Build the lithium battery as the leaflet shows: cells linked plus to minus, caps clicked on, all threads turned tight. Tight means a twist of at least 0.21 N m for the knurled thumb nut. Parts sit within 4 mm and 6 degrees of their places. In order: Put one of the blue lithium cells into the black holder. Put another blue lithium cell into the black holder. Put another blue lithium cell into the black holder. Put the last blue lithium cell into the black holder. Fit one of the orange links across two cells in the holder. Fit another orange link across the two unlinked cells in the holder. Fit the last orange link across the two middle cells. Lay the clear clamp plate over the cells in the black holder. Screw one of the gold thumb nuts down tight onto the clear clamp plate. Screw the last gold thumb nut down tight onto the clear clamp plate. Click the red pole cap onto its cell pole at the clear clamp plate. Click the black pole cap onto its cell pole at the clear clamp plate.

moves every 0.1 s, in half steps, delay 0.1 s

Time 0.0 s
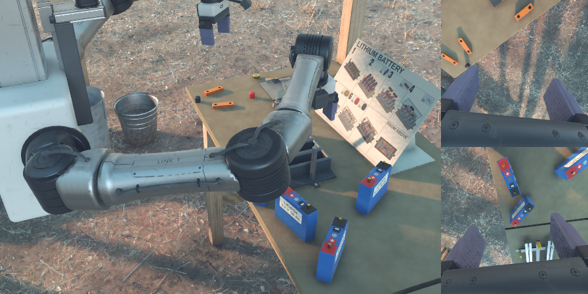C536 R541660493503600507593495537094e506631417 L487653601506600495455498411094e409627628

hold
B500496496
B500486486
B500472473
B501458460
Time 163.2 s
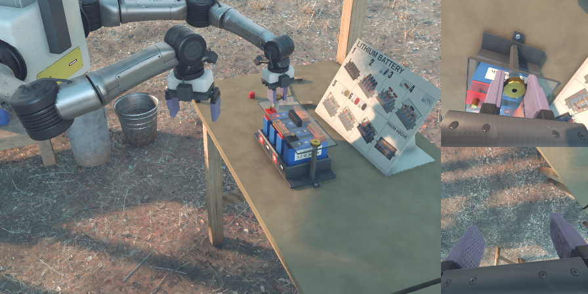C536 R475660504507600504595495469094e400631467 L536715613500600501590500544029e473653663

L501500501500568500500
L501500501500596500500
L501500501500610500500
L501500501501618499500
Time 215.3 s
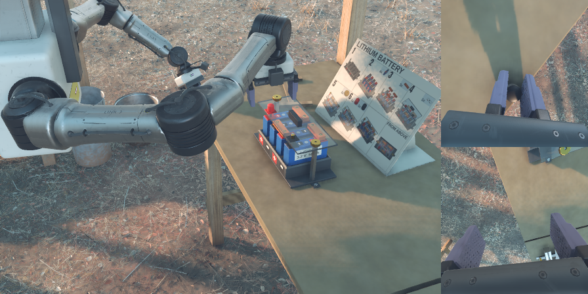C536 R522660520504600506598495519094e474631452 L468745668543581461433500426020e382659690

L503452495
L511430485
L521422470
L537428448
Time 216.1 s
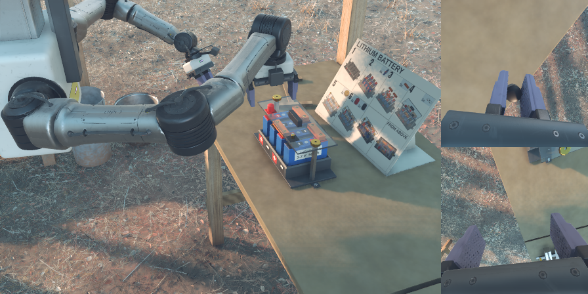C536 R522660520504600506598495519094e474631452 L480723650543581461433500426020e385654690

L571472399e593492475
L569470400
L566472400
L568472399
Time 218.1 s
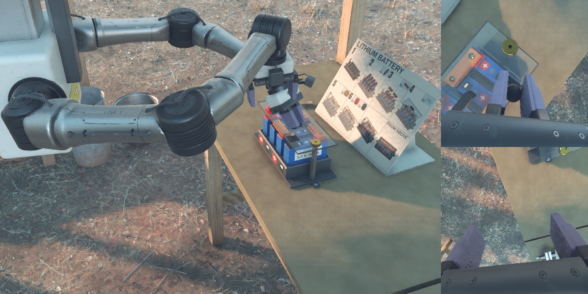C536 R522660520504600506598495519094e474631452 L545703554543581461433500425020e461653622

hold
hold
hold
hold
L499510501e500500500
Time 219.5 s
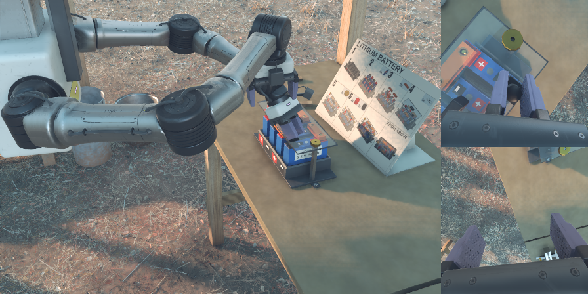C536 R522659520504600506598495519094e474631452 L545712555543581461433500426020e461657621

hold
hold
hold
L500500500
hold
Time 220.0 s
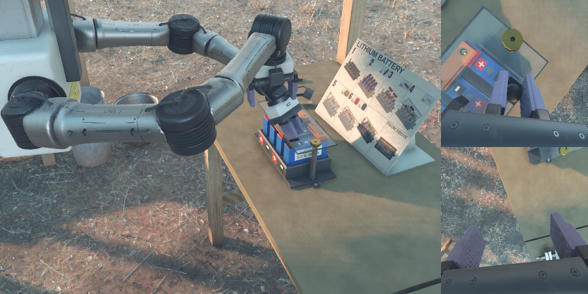C536 R522659520504600506598495519094e474631452 L545712555544581461433500425020e461657621

hold
hold
L500500500500500500511
hold
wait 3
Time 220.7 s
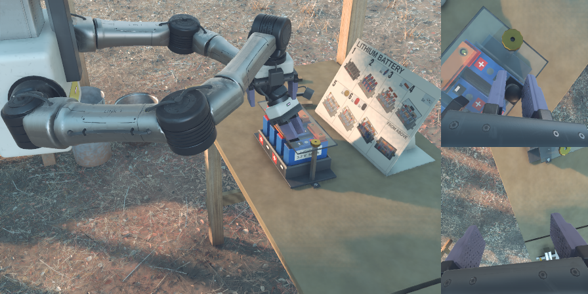C536 R522660520504600506598495519094e474631452 L545712554544581461433500425031e461657621

hold
L500490500
L499468501
L497446505500500500540
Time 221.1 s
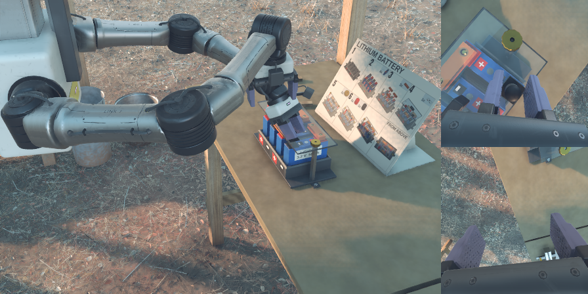C536 R522660520504600506598495519094e474631452 L544709554544581461433500425031e461656621

L488432514500500500540
L473426524500500500540
L455422540500500500540
L446422548500500500540
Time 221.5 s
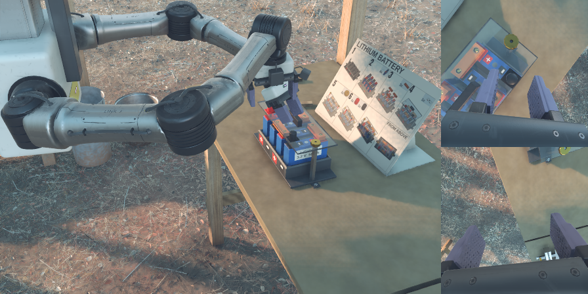C536 R522660520504600506598495519094e474631452 L539694559544581461433500425053e458646631

L445426549500500500540
L451436541500500500532
L463454531
L476470519
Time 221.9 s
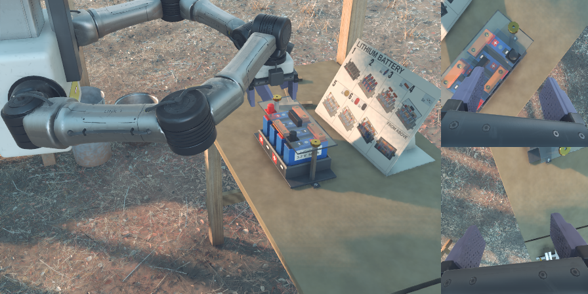C536 R522660520504600506598495519094e474631452 L530681568545581461434501425084e453639642

L490488509
hold
hold
hold
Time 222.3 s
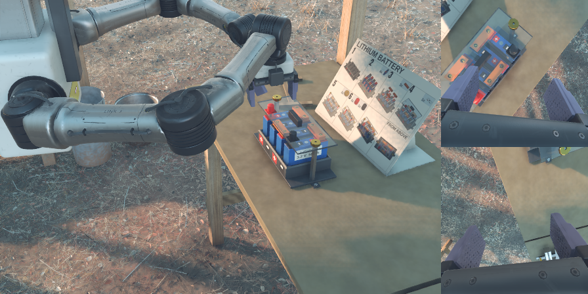C536 R522660520504600506598495519094e474631452 L528679570544581461434501425094e450637646

hold
hold
hold
hold
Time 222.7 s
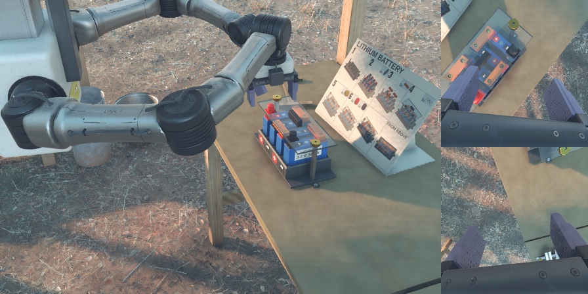C536 R522660520504600506598495519094e474631452 L528679570544581461434501425094e450637646

hold
hold
hold
hold
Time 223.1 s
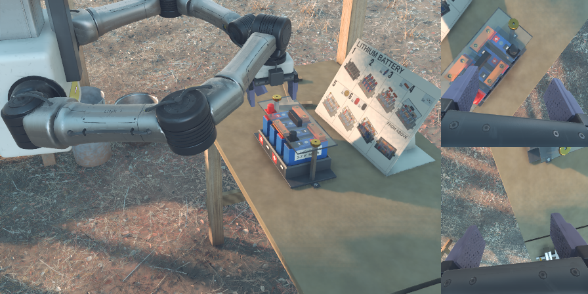C536 R522660520504600506598495519094e474631452 L528679570544581461434501425094e450637646

done
